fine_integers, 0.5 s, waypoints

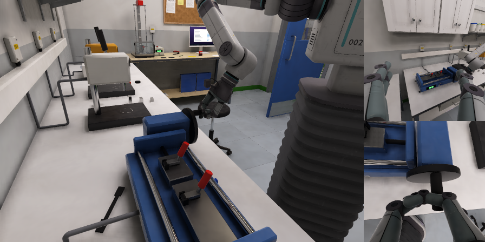R 233 -490 1003, 24 -44 -87, -70 -70 16, 0, tips 0 7 129, 12 -20 104, -12 24 149. L 443 98 1349, 38 -92 -7, -93 -38 -3, 126, tips 0 75 145, 12 -74 147, -12 -74 147. Camera 887 -319 1316, -84 -33 -44, -38 93 3
23326,-48994,100307,25632,-10000,5610,0,0,658,12907,1152,-1951,10433,-1152,2383,14889,44325,9810,134930,15393,-10739,14678,12610,0,7515,14544,1151,-7410,14652,-1152,-7410,14652

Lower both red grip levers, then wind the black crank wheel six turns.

22600,-49570,100140,25531,-10014,5399,0,0,1763,12337,1151,-2111,10594,-1152,820,14468,44160,9621,134979,15392,-10762,14690,12610,0,7516,14543,1151,-7410,14652,-1151,-7410,14652
